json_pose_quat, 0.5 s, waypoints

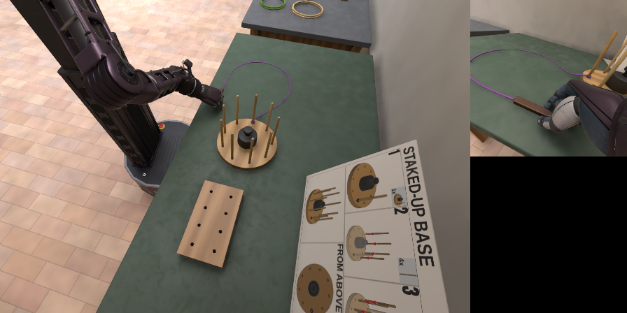R 385 -82 13, 9 47 -88, 98 -17 1, 7, tips 13 25 105, 13 54 105, 5 36 63, -8 34 56, -18 32 50. Base. Camera 518 -707 628, -5 51 -86, 99 11 1
{"arm": {"position": [0.385, -0.082, 0.013], "rotation": [0.154, -0.742, -0.624, -0.190], "gripper": 0.007, "thumb": [0.013, 0.025, 0.105], "index": [0.013, 0.054, 0.105], "middle": [0.005, 0.036, 0.063], "ring": [-0.008, 0.034, 0.056], "little": [-0.018, 0.032, 0.050]}, "base": [0.000, 0.000, 0.000]}

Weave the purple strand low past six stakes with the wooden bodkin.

{"arm": {"rotation": [0.152, -0.742, -0.625, -0.186], "gripper": 0.000, "thumb": [0.014, 0.039, 0.100], "index": [0.015, 0.039, 0.101], "middle": [0.005, 0.036, 0.061], "ring": [-0.008, 0.034, 0.054], "little": [-0.018, 0.032, 0.049]}}
